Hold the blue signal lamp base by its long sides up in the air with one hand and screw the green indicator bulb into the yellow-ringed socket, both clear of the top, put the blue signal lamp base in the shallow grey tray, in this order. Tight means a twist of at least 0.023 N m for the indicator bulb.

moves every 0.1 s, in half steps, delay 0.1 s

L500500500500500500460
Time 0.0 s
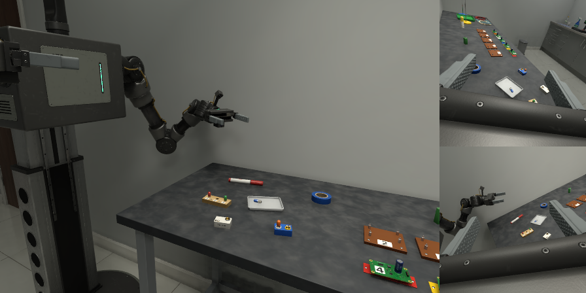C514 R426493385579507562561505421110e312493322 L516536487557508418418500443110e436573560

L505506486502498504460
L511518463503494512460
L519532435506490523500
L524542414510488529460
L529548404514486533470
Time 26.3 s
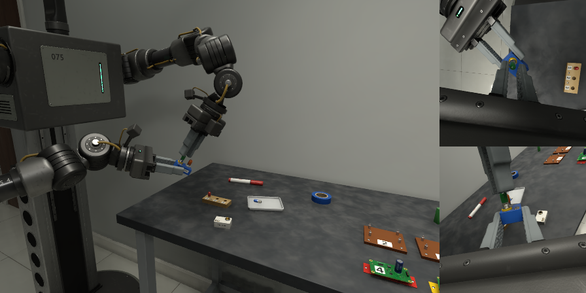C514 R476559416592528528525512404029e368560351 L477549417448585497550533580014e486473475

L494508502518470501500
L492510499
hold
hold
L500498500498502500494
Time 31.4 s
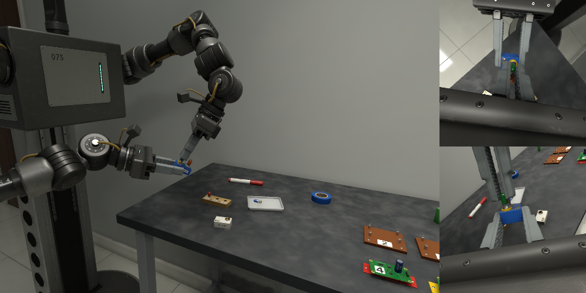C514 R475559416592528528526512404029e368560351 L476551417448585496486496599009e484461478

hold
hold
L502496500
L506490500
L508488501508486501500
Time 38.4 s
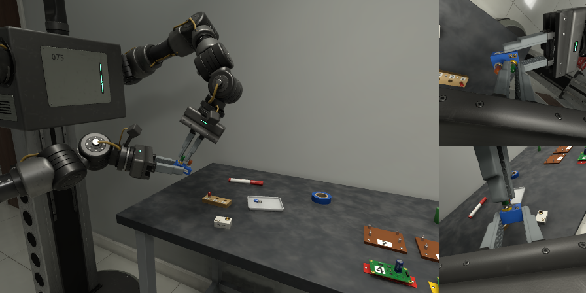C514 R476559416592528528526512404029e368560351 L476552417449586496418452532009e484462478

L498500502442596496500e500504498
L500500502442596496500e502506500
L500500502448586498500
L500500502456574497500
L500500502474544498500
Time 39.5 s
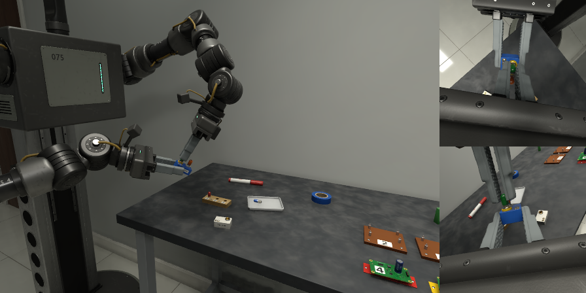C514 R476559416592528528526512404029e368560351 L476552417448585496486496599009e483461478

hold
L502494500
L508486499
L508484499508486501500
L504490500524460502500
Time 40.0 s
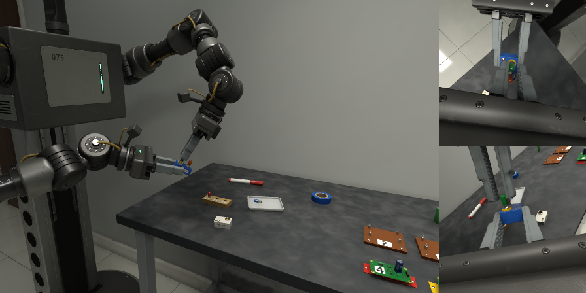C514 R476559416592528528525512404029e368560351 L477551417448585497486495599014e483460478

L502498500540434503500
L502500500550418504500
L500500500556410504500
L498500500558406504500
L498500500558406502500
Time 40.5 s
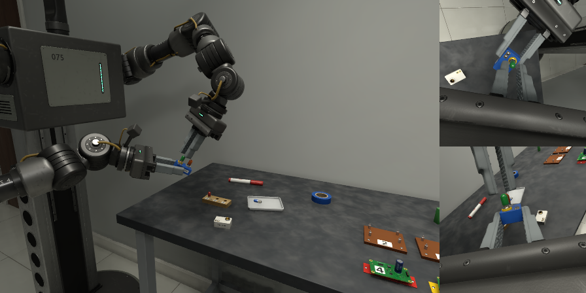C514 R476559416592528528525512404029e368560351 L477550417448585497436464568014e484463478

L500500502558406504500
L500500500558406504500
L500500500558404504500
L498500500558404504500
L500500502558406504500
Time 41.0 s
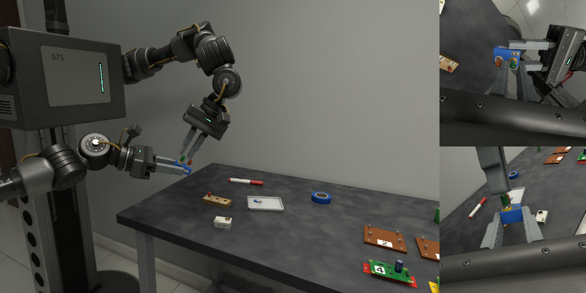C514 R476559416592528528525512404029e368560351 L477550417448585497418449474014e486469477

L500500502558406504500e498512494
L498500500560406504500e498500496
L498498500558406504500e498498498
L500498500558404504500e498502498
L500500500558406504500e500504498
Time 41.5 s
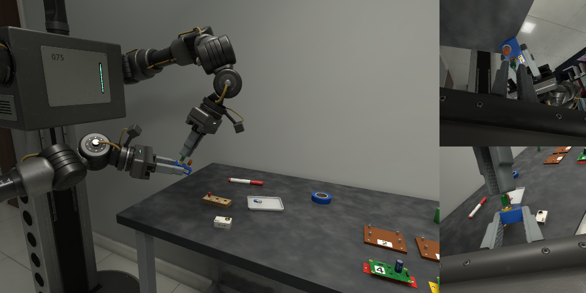C514 R476559416592528528526512404029e368560351 L477549417448585497476482405014e486472476

L500500500560404504500e500502498
L500500500558404504500e500496502
L500500500558404504500e500496502
L500500500558404504500e500502500
L500500502558404504500e498504498
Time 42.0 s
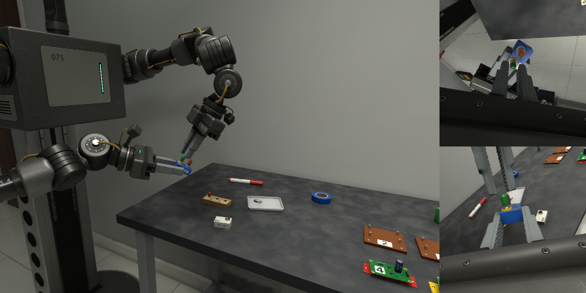C514 R476559416592528528525512404029e368560351 L477550417448585496556531424014e486472476

L500500500560404504500e502504500
L500498500558406504500e500498500
L498500500558404504500e500496502
L498500500558404504500e500496502
L500500500558404504500e500502500
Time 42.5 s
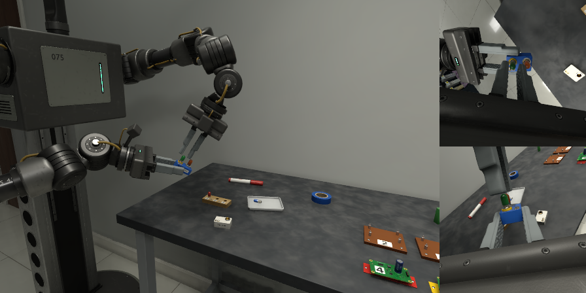C514 R476559416592528528526512404029e368560351 L477550417448585497584552513014e486472476

L500500502558404504500e500502500
L500500500556410504500
L500498500550420504500e500510496
L496504500536440503500
L492512499516472501500e506508506
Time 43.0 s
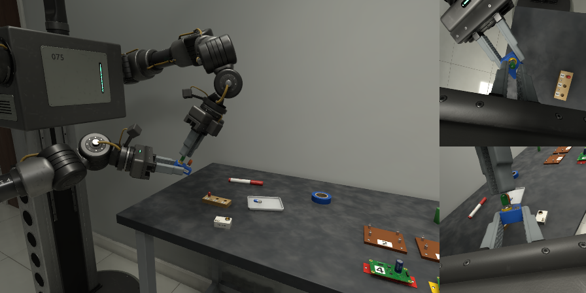C514 R476559416592528528525512404029e368560351 L477550417448585497533523592014e486474476

L492516501504492500500e504502506
L494508502e502500504
hold
hold
L500500500500500500494
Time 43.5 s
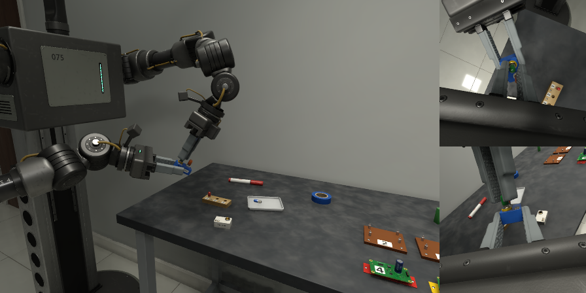C514 R476559416592528528525512404029e368560351 L476552417448585496526520595014e487475477

hold
hold
hold
L500500500500500500497
hold
L500500500490516499497
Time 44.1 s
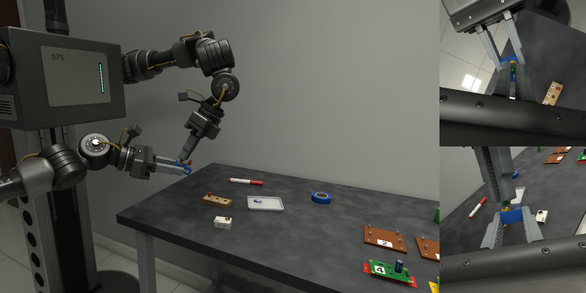C514 R476559416592528528526512404029e368560351 L476552417448585497526520595009e486475476

L500500500476540498497
L500500502460564497497
L500500502450582496497
L500500500444592496497
L500500500442596496497
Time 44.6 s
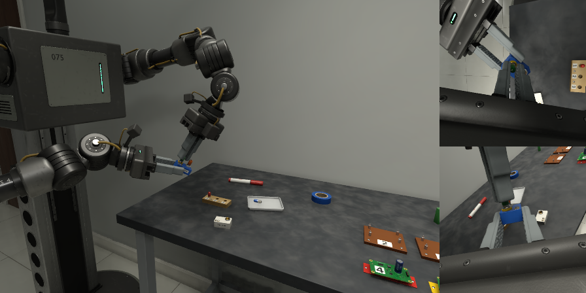C514 R476559416592528528526512404029e368560351 L476552417448585496566543561009e486472477

L498500500442596496497
L498500500442596496497e494468504
L498500500442596496500
L500500502442596496500
L498500500442594496500
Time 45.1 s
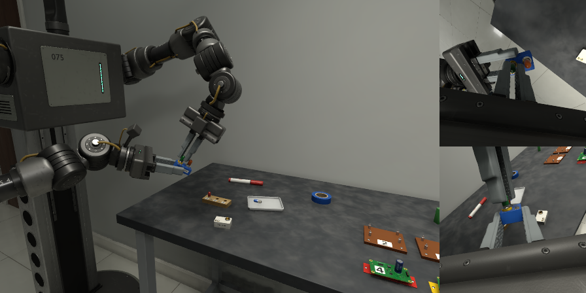C514 R475559416592528528526512404029e368560351 L476552417448585497581548466009e485465478

L498500500442596496497
L498500500442594496497e498494500
L498500500442594496500e502502502
L500500502442596496497e502502502
L500500502442596496497e500502500
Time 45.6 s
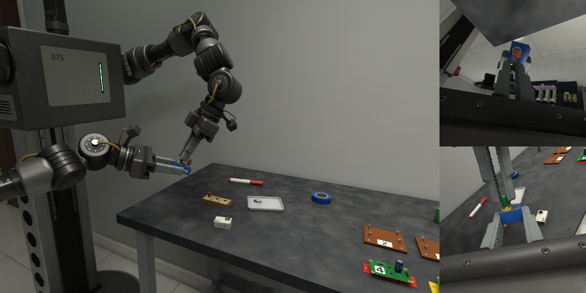C514 R475558416592528528526512404029e368560351 L476552417448586497520508402009e484462478

L500500502442594498497e502502502
L498500502442596498497e502504500
L498500502442596496500
L498500500442596496500e498498498
L498500502442596496500e500502500
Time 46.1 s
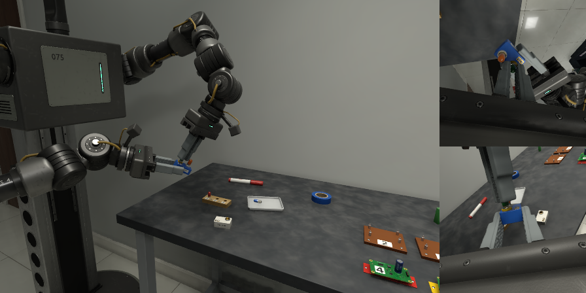C514 R475558417592528528526512404029e368560351 L476552417448586497440461430009e484462478

L498500502442596496500e502504502
L500500502444594496497e502502502
L500500502444594498497
L500500502442596498497e502502500
L498500502442596496500
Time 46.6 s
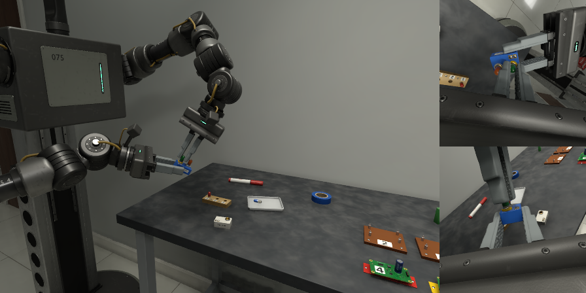C514 R476559417592528528526512404029e368560351 L476552417448585497416450522009e484462477

L500502502442596496500e502502502
L500500502444594496500e502506500
L500500502446590496500
L500500502452582496500
L498500502466558497500
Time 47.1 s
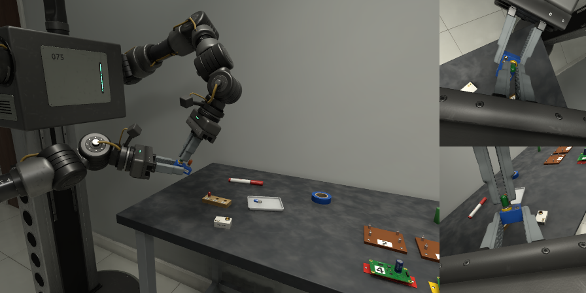C514 R476559416592528528526512404029e368560351 L476552417449586496473488596010e483461478

L498500500482530501500
hold
L500500502500500500497
L500500502500500500497
L498498502500500500497
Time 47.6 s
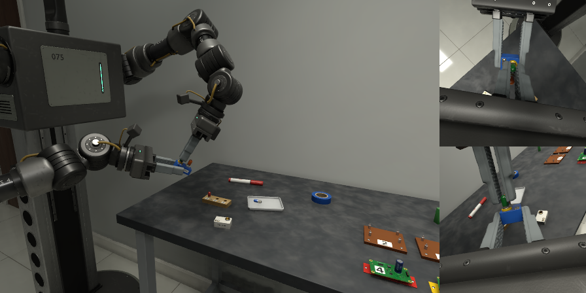C514 R476559416592528528526512404029e368560351 L476552417448586496486496599009e483460477

L498500502502500500497
L498500500502500500497
L500500500500500500497
L500500502500500500497
L498500502500500500497
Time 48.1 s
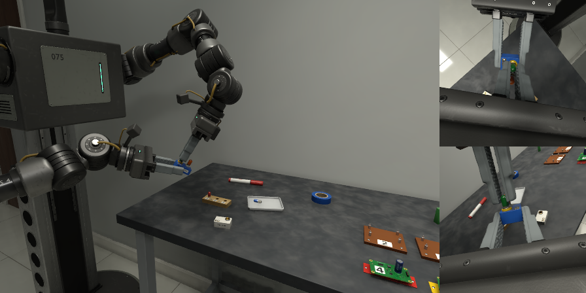C514 R475559416592528528526512404029e368560351 L476552417448586496486496599009e483460477

L498500502502500500497
hold
L498500500500500500497
hold
L500500502
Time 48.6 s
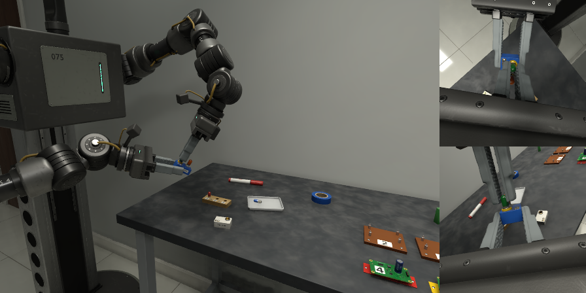C514 R475559416592528528526512404029e368560351 L476552417449586496486496599009e483460477

L500500502502500502510
L500500502502500500506
hold
hold
L500496500
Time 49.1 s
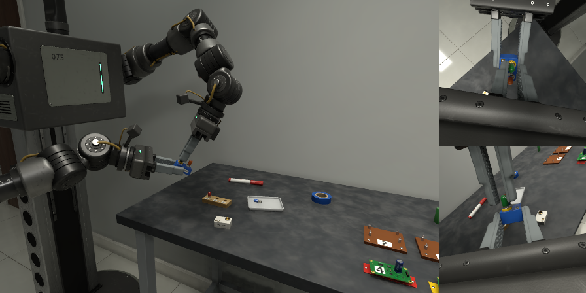C514 R476559416592528528525512404029e368560351 L476552417448586497487495599015e483460477

L508486501
L514476501502494500500
L512480501516472501500
L504492500530448502540
L500500500540434503540
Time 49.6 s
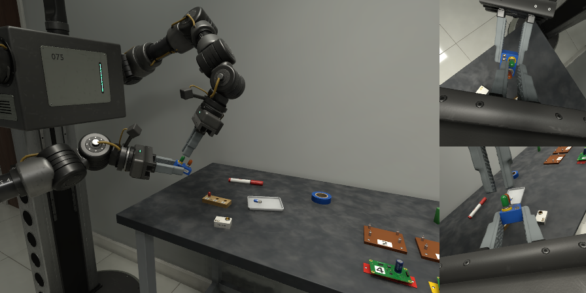C514 R476559416592528528525512404029e368560351 L478549417449586496468485594020e483459478

L500500500544428503540
L500500500546426503527
L498500500546426503500
L498500500544428503500
L500500500540432503500
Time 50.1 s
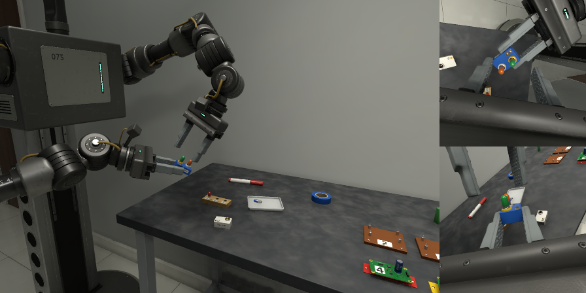C514 R476559416592528528525512404029e368560351 L478549417448586497425456549062e484463478

L500502500522450502500e517524517
L500504500504468502500
L500506500492474501500
L500508500486472499500
L498508500484468499500
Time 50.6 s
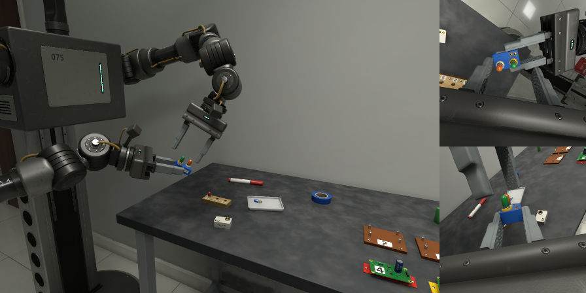C514 R476559416592528528526512404029e368560351 L478550417449585486414451513062e489468484

L500506498484466499500
L500506498484466501500
L500506496484466501500
L500508498486466501500
L502506498486464501500
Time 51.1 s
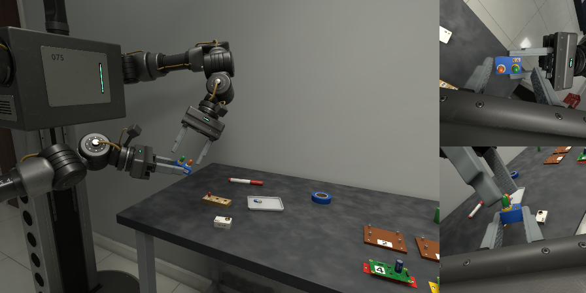C514 R476559416592528528526512404029e368560351 L478552416458582460413452493062e498478504

L502506498484464499500
L500508500484468499500
L496514500488472501500
L494518500490478501500
L492518499494488500500
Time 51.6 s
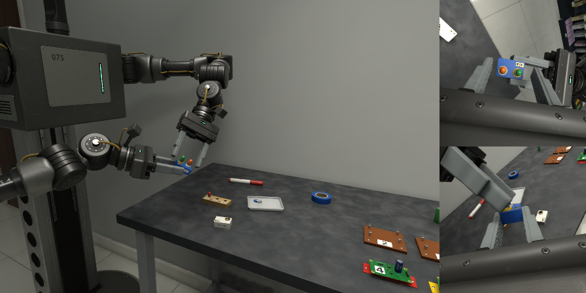C514 R476559416592528528526512404029e368560351 L478554416472576441418450474062e501487518

L490518499
L492512499
L494508500500500500500
hold
hold
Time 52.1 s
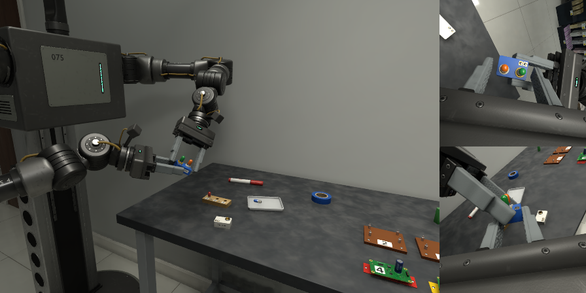C514 R476559416592528528525512404029e368560351 L476558416475574438418449472062e501491519

L500500500500500500460
L500500500500500500460
L500500500500500500460
L498500500500500500460
L498500500500500500490
L500500500500500500490
L500500500500500500490
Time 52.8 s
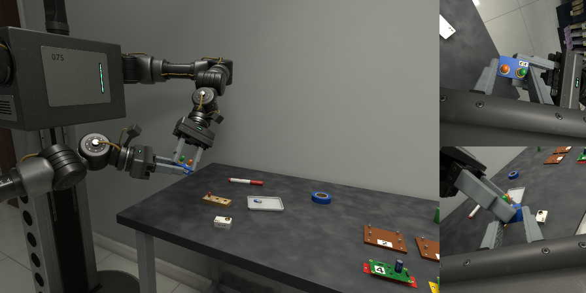C514 R476559416592528528526512404029e368560351 L476558416475575438418449472045e501492519

hold
hold
hold
hold
R500500500500500500521
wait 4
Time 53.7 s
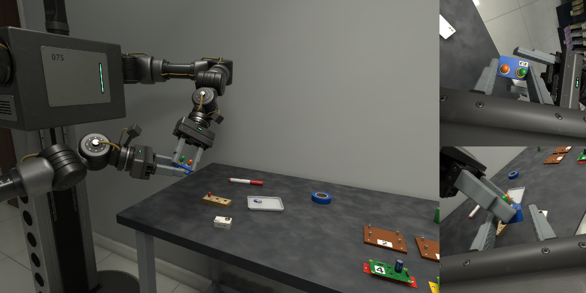C514 R476559416592528528526512404050e368560351 L476558416475575438418449472045e501492519

hold
R490496497 L506488500
R475492492 L520470501
R457486487 L540468507500504496500
R445484484 L557482516499508488500
R441482482 L576504524497510482500e501478520
R441482482 L594524531498514476500e501490520
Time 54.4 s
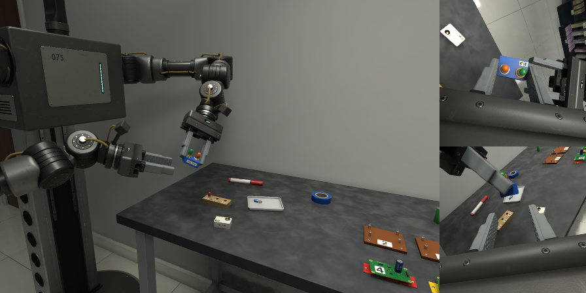C514 R468556414592528528526512404050e361559347 L483553417476575439416452474045e501487521

R445482484 L606534536498516472500e501496518
R455488487 L607540538498516472500
R473490492 L608536536498516472500
R488496497 L606540538498516472500
L608542536498516470500
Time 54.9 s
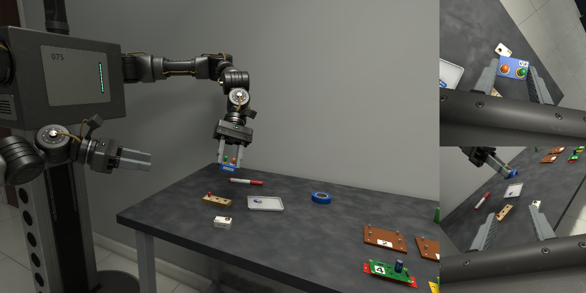C514 R455552410592528528526512404050e350555342 L510561426485578440405473488045e501487525

R500500500 L604546536498516472500
L592550531498516474500
L576554526498512478500
L553560518499508484500
L529570510499504490500
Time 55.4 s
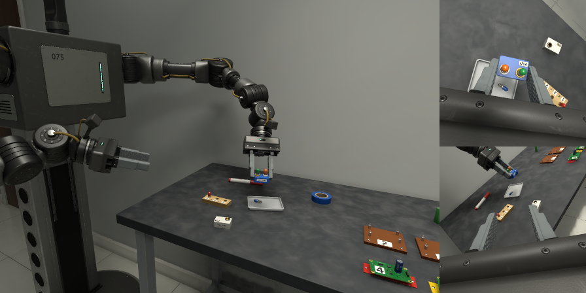C514 R455552410592528528526512404050e350555342 L535574434495579439400496502045e501492523

L512572503
L504564500
L500542500
L498520500
hold
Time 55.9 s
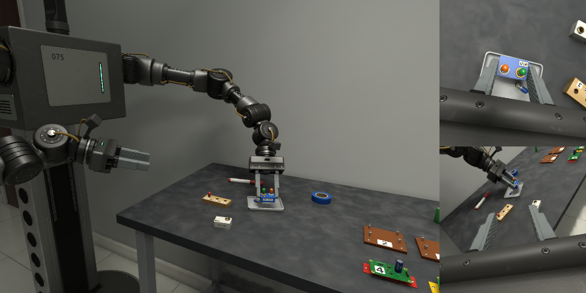C514 R455552410592528528526512404050e350555342 L539589435497579439400500504045e500503518

hold
hold
hold
L500504502
L500508502502500500500
L500512502502498500500
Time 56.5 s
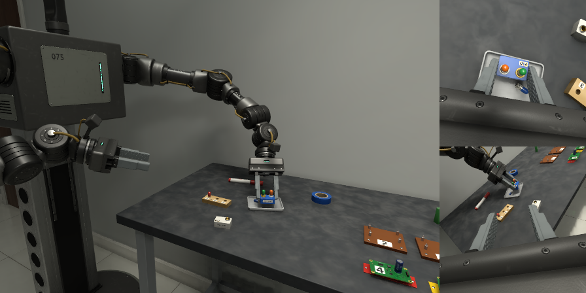C514 R455552410592528528526512404050e350555342 L539591436497579439400500504045e500504518

L500512500
L500512500
L500510500
L500510502
L498510502
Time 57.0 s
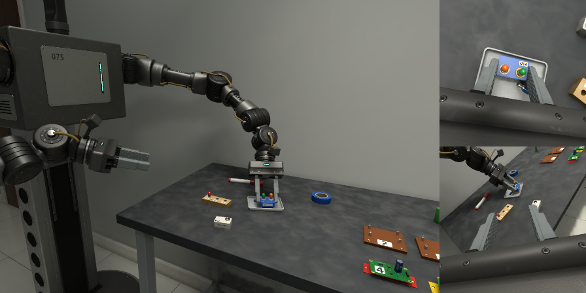C514 R455552410592528528526512404050e350555342 L539594436498580440400500503045e500506517

L498508500
L500506500
L500500500
hold
hold
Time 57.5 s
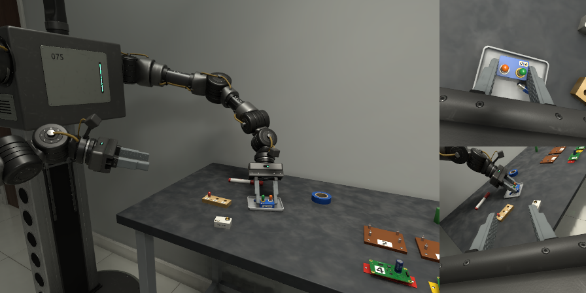C514 R455552410592528528526512404050e350555342 L539595436498579439400500503045e499507517

hold
hold
hold
L500500500500500500510
L500500500500500500508
hold
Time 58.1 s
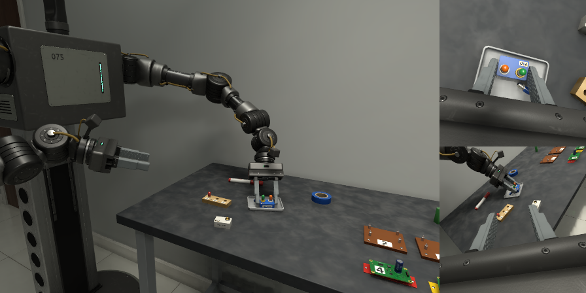C514 R455552410592528528526512404050e350555342 L539595436498580440400500503055e499507517

hold
L500490502
L499474508
L501458512
L499448514
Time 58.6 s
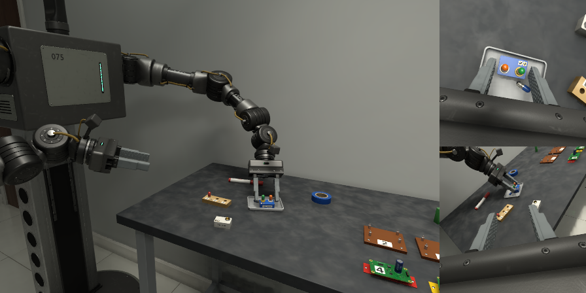C514 R455552410592528528526512404050e350555342 L539591437498580440400500503053e500505519

L501438512
L501426510
L499428510
L499440508
L500462504
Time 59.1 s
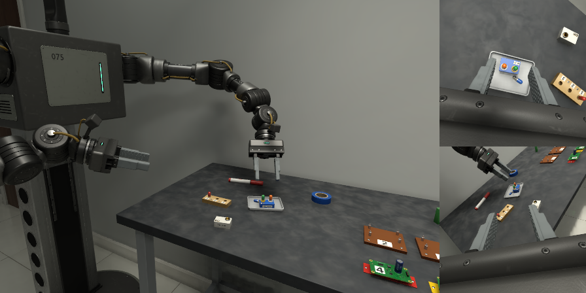C514 R455552410592528528526512404050e350555342 L539575440498580440400500503053e501494526

L500482502
hold
L500500500
hold
hold
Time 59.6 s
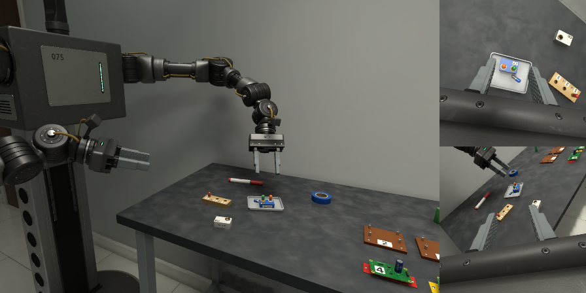C514 R455552410592528528526512404050e350555342 L539571440498580440400500503053e501490527

hold
hold
hold
hold
hold
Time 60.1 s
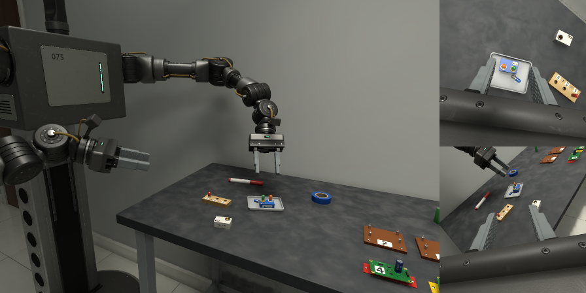C514 R455552410592528528526512404050e350555342 L539571440498580440400500503053e501490527

done
